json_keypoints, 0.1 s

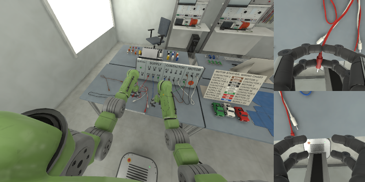R 549 -58 958, 0 -1 -100, -3 -100 1, 46, tips 18 -31 131, 18 31 131, -18 31 131, -18 -31 131. L 618 181 951, 0 0 -100, -8 -100 0, 0, tips 18 12 129, 18 -2 128, -18 -12 132, -18 11 132. Base. Head 14 50. Camera 110 20 1653, 62 16 -77, 25 -97 0
{"right": {"points": [549.2, -56.8, 1077.6, 550.0, -24.6, 957.4, 548.3, -90.4, 957.8], "thumb": [18.5, -30.9, 130.9], "index": [18.4, 31.0, 130.8], "middle": [-18.4, 31.0, 130.5], "ring": [-18.4, -30.9, 130.5]}, "left": {"points": [618.1, 181.3, 1070.8, 617.1, 171.3, 950.9, 618.7, 191.2, 950.8], "thumb": [18.4, 11.9, 129.1], "index": [18.4, -2.1, 128.2], "middle": [-18.4, -11.6, 132.0], "ring": [-18.4, 10.8, 132.0]}, "base": [0.0, 0.0, 0.000], "head": [0.252, 0.875]}

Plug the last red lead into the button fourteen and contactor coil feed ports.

{"right": {"points": [537.3, -6.5, 1066.6, 538.2, 25.5, 946.4, 535.9, -40.2, 946.9], "index": [18.4, 31.0, 130.7], "middle": [-18.4, 30.5, 130.4], "ring": [-18.4, -30.5, 130.4]}, "left": {"points": [631.1, 199.7, 1083.5, 630.2, 189.5, 963.5, 631.3, 209.5, 963.5], "thumb": [18.4, 3.9, 125.1], "index": [18.4, 8.9, 121.3], "middle": [-18.4, 8.2, 120.5], "ring": [-18.4, -9.3, 120.7]}, "base": [0.2, 0.2, 0.000]}
